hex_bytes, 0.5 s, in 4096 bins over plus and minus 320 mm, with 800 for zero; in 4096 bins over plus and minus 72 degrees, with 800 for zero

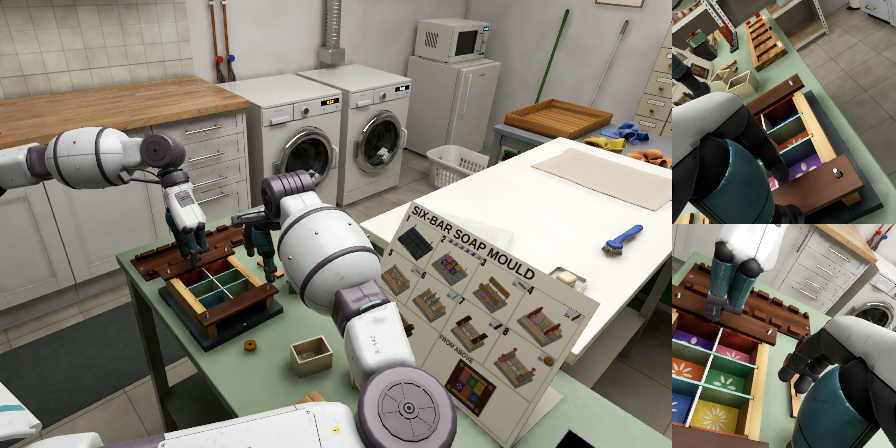R -141 604 826, 0 100 -1, -43 0 90, 85, tips 21 4 153, 34 111 154, 9 108 154. L -324 634 880, -1 100 -2, -69 0 72, 15, tips 22 -34 153, 23 -83 155, 9 -54 92. Base. Camera 728, 2 52 86, 100 -4 0

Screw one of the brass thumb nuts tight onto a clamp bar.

6AB9E88428067FF9139D98018647FF800791801800790801A298B87468037EA520E038008008008018078008007F9808800800800
